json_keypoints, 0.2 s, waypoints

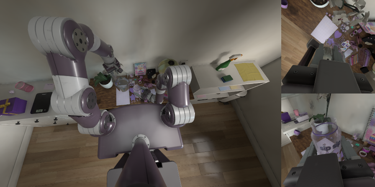R 359 -12 935, 62 77 -15, 79 -62 3, 66. L 422 141 1142, 7 4 -100, 52 -85 0, 26. Camera 0 -6 1734, 37 -4 -93, -11 -99 0
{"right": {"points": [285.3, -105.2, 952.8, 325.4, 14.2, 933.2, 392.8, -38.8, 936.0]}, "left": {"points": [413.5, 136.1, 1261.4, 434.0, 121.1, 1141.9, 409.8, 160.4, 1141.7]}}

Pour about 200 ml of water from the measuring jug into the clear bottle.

{"right": {"points": [285.1, -105.2, 953.0, 329.0, 11.3, 933.6, 388.9, -35.9, 936.1]}, "left": {"points": [422.2, 94.1, 1273.2, 438.9, 87.1, 1154.1, 432.9, 106.2, 1153.9]}}
